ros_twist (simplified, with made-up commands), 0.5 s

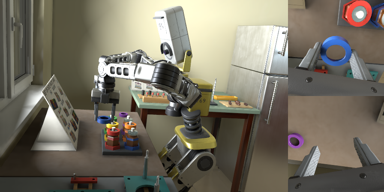R 402 -299 151, 0 0 -100, 92 40 0, 69. L 401 221 181, 0 -1 -100, -99 11 0, 56. Base. Camera 434 1294 544, -17 -96 -23, -98 15 10

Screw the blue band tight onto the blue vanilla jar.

right_twist: {linear: {x: -0.001, y: -0.001, z: 0.001}, angular: {x: 0.00, y: 0.00, z: 0.00}}
right_gripper: {position: 0.069}
left_twist: {linear: {x: 0.000, y: 0.000, z: 0.000}, angular: {x: 0.00, y: 0.00, z: 0.00}}
left_gripper: {position: 0.044}
cmd_vel: {linear: {x: -0.166, y: 0.011}, angular: {z: -0.256}}
